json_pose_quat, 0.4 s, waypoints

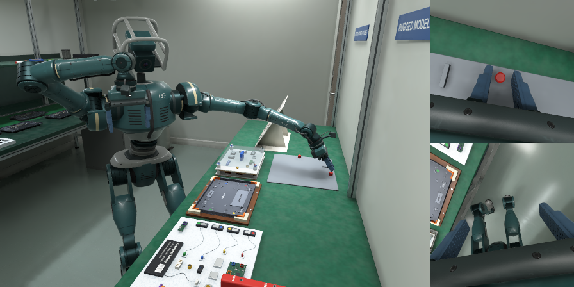R 392 -141 344, 0 0 -100, 0 -100 0, 110. L 464 773 47, 40 42 -81, 72 -69 0, 30. Base. Camera 1392 -338 616, -84 44 -32, 46 89 0
{"right": {"position": [0.392, -0.141, 0.344], "rotation": [0.000, -1.000, 0.000, 0.000], "gripper": 0.110}, "left": {"position": [0.464, 0.773, 0.047], "rotation": [0.120, -0.874, -0.376, -0.283], "gripper": 0.030}, "base": [0.000, 0.000, 0.000]}

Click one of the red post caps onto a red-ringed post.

{"left": {"position": [0.465, 0.774, 0.024], "rotation": [0.122, -0.875, -0.375, -0.281]}}
